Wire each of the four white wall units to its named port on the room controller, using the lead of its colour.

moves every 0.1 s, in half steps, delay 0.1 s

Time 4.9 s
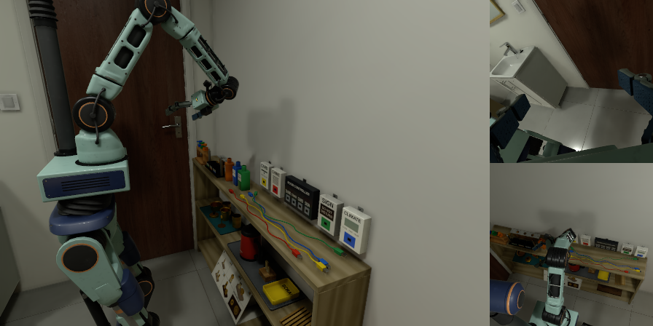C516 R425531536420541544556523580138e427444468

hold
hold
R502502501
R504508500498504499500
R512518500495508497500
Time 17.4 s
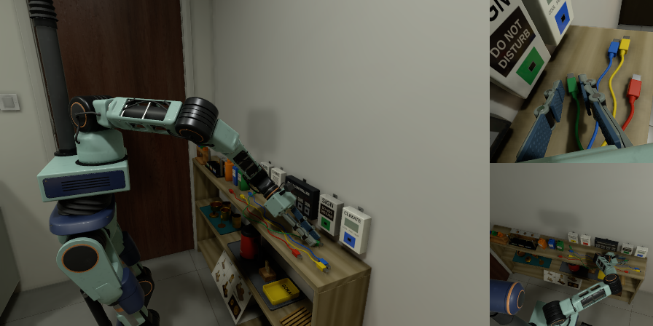C516 R552619439565563457445500417023e466521412

hold
R500498500500498500500
R496490502500490500500e493492481
R493478503500482500500
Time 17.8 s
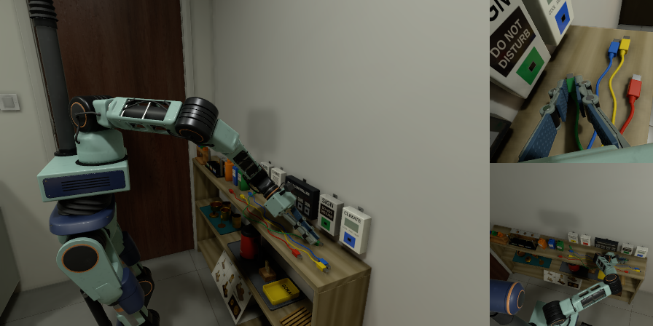C516 R552619439566563458446500416014e465521411

R492468502500472500500
R492464502500466500500
R490464501500462500500
R489470498500462500500
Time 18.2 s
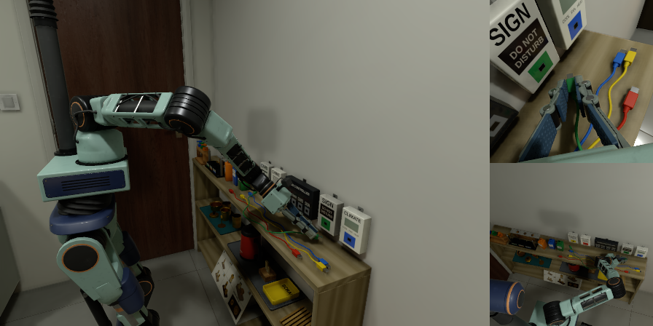C516 R550612440574562473466500406014e459511401

R490476496500462500500
R491482495500462500500
R489486491500462500500
R491490488501462498500
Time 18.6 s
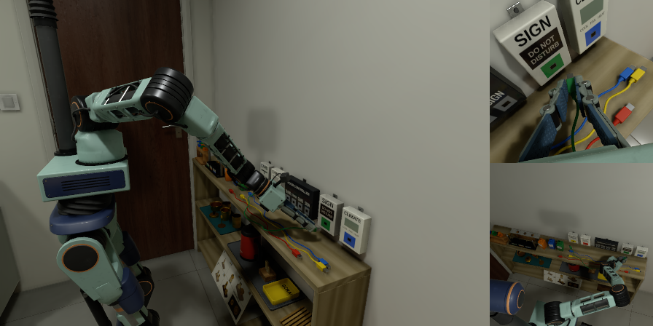C516 R548607439578562496495500400014e450504390

R493492489501462498500
R496494491500464500500
R503496495500462500500
R512500500502464501500
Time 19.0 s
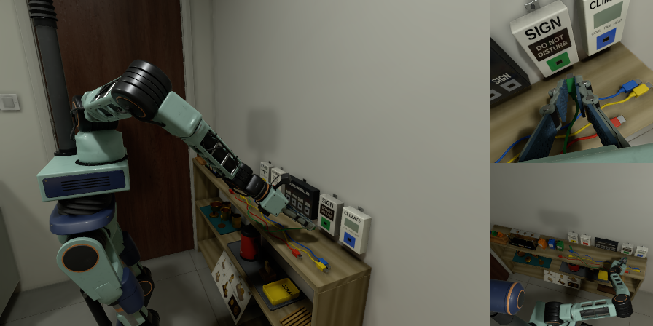C516 R546605437577561518523499403014e442503382

R516504505502472501500
R518504509501482498500
R512502507501492498500
R504500500500498500500
